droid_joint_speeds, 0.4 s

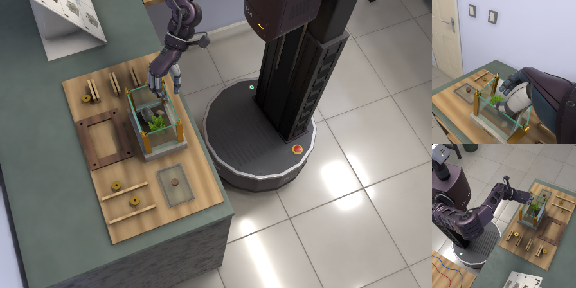R joints 122 19 -112 122 54 -55 129, 458 105 1063, 10 46 -88, 99 4 13, 22, tips 12 22 105, 18 57 106, 4 57 105, -11 57 102, -23 59 92. Torso joints 633. Base. Camera 690 669 2066, -23 -34 -91, -85 52 2

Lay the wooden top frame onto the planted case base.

[0.05, 0.01, 0.03, -0.02, 0.09, 0.00, -0.06, 0.73, 0.000, 0.000, 0.000, 0.000, 0.000, 0.000, 0.000, 0.000, 0.000, 0.000, 0.000, 0.000, 0.000, 0.000, 0.000, 0.000, 0.000, 0.000, 0.000]
